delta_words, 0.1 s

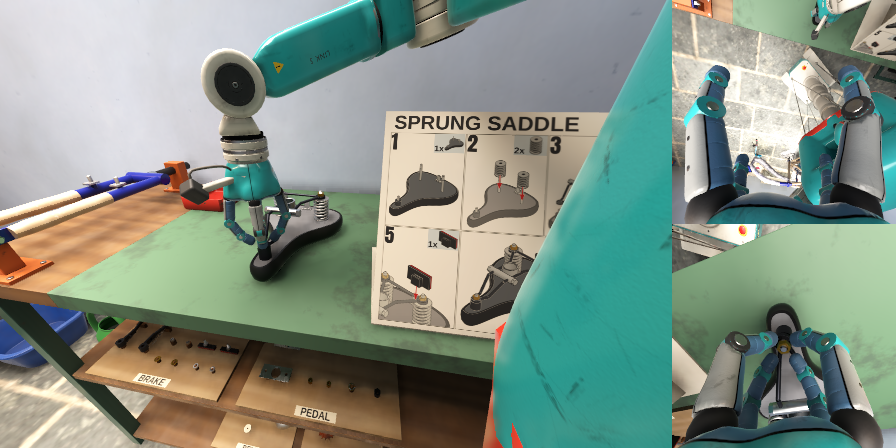R -124 198 320, 0 100 -1, -31 0 95, 22, tips 0 -18 123, 17 0 123, 0 17 123, -18 0 123. L -252 -248 142, 0 100 0, 66 0 75, 126, tips 0 73 123, 73 0 123, 0 -73 123, -73 0 123. Base. Head -49 29. Camera 277, 0 48 88, 100 0 0

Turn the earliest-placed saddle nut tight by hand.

R left 1 down 2 ccw 30 tipleft 1 close 3t500502499i496500498m500498499r503500499 L right 0 B500500500
